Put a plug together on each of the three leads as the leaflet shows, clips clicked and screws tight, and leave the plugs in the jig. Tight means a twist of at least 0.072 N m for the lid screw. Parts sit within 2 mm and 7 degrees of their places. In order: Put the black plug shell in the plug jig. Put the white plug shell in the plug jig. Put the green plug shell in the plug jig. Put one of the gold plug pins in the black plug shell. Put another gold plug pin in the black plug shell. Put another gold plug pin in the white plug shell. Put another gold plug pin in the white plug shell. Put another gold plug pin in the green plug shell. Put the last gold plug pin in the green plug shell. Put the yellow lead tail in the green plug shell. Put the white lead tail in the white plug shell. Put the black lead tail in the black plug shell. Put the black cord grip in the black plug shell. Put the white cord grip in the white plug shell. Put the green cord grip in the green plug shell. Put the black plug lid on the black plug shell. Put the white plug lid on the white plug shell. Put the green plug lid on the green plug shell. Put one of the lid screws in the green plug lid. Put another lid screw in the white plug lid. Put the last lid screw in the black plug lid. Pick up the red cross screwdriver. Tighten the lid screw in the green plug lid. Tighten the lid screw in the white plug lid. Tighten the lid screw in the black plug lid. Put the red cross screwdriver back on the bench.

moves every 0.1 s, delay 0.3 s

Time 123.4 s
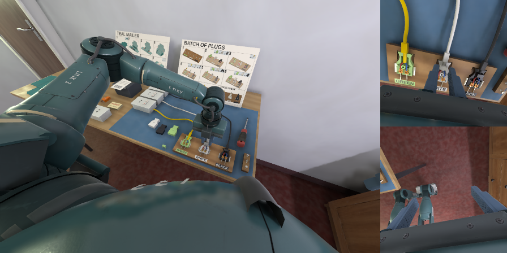C549 R609572266500600500591500460110e622509192 L516610327500600500592500460020e445532337 E523549

L452500505e452496486
L452500504500500501500e453501483
L452501504e455502480
L457500504
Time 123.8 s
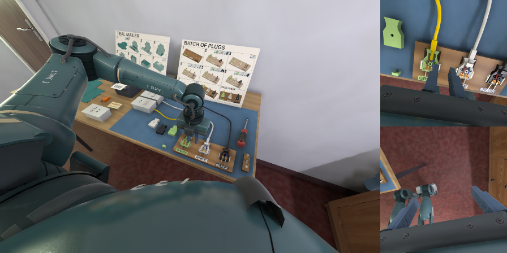C549 R610572266500600500591500460110e623509192 L500609328501600500592500460024e429531334 E523549

L463502503
L474505502
L487509501
L495509500
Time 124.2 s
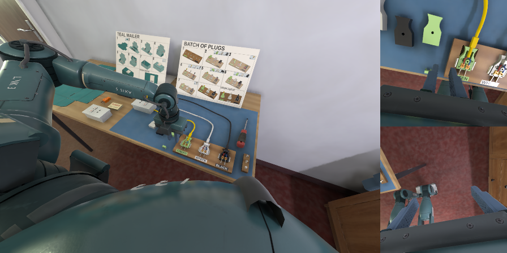C549 R610573266500600500591500460110e623510193 L481610330500600500592500460023e409532326 E523549

L499505500
hold
hold
hold
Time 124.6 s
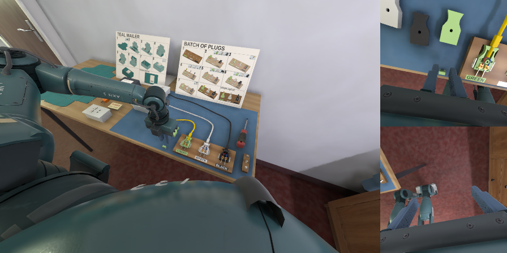C549 R609573266500600500591500460110e623510192 L473613331500600500592500460023e403534322 E523549

L498502496
L497504492
L497506490
L497506491500501500500
L498507495
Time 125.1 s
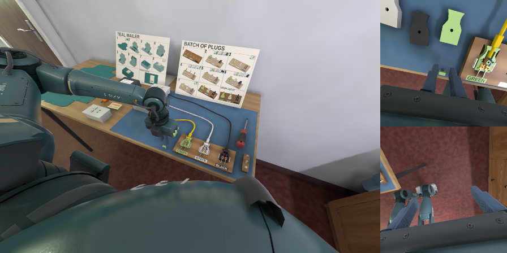C549 R609573266500600500591500460110e623510193 L473614330500600500592500460023e402534322 E523549

L499507498
L500507499
L500505499
L500503500
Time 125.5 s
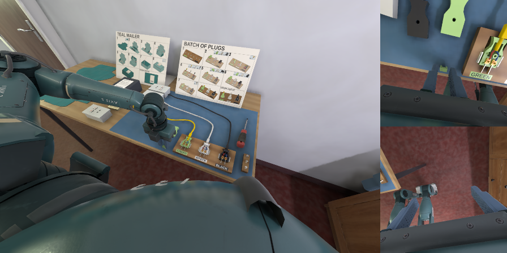C549 R609573266500600500591500460110e623510193 L472616327500600500591500459023e402535321 E523549

hold
hold
L500500500500500500477
hold
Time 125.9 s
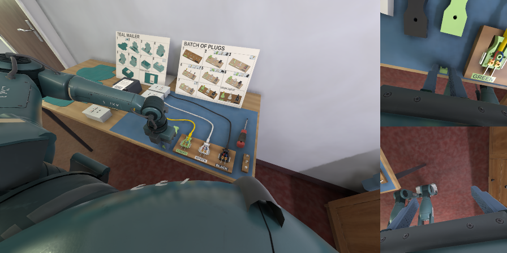C549 R609573266500600500591500460110e623510193 L472619327500600500591500459023e402536322 E523549

hold
hold
L500499500
L500492500
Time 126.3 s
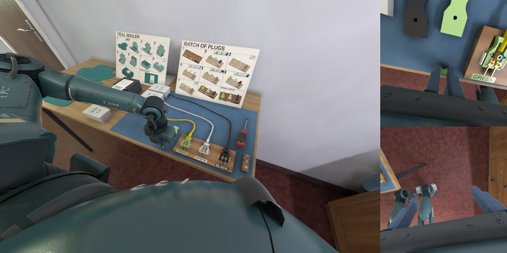C549 R609573266500600500591500460110e623510193 L472619327500600500591500459015e402536322 E523549

L502484500
L510477503
L522475507
L536484512e533488521
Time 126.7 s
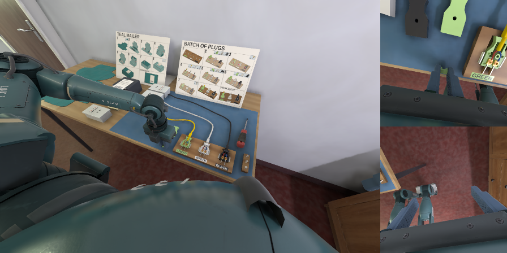C549 R609573266500600500591500460110e623510192 L472616327500600500591500459014e402536322 E523549

L546494516500499500500e546491526
L546500516e547496523
L540502513
L525508508
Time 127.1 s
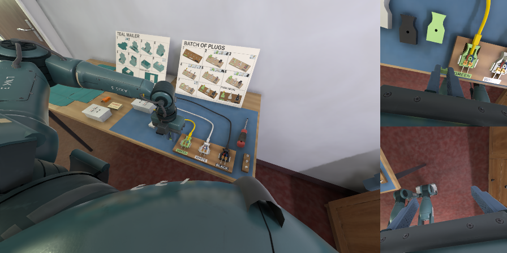C549 R609572266500600500591500460110e623509193 L483607330499600500591501459014e409531326 E523549

L512511504
L503509501
hold
L500500500
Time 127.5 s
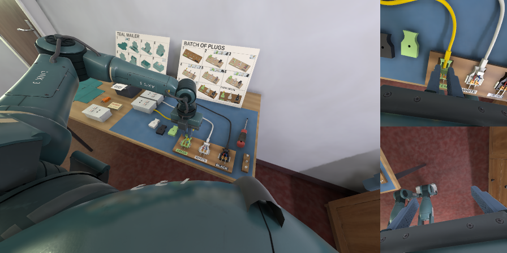C549 R609573266500600499591500460110e623509193 L497610335499600500592501460014e425531334 E523549

hold
L500500500
L500503500
L500506500
L500508500
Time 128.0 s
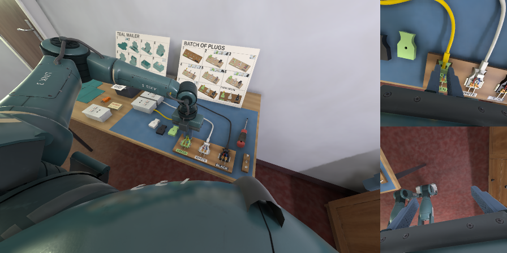C549 R609573266500600500591500460110e623509192 L498611335500600501592500460014e427532334 E523549

L500508500
L500507500
L500507500
L500509500
